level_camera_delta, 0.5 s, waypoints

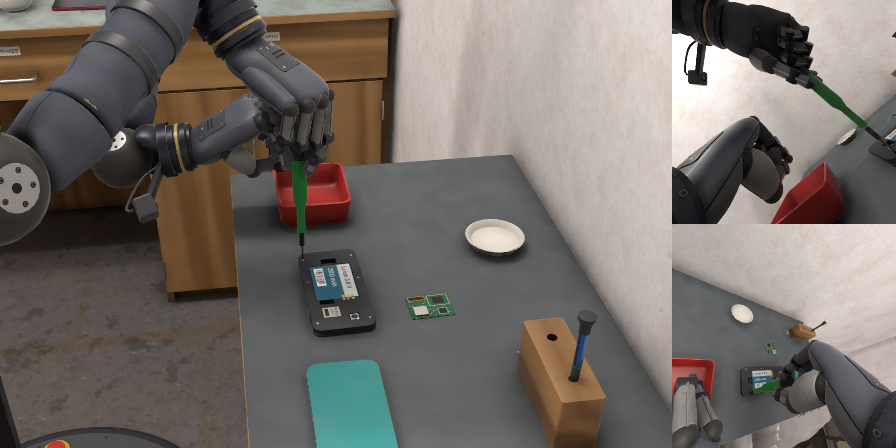R -43 469 823, -1 100 -10, 90 -4 -44, 2, tips 16 35 124, 16 59 125, 6 45 63, -10 43 56, -22 42 50. L -40 527 937, 85 49 19, -51 86 6, 0, tips 21 -44 80, 18 -48 125, 6 -43 74, -10 -40 67, -22 -39 60. Base. Camera 1489, 0 56 83, 100 1 0

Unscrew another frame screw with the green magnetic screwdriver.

R500499500500500500498t502519493i503483493m500500500r500499500l500500500 L500500500t500500499i500500500m500500500r500500500l500500500 B500500500
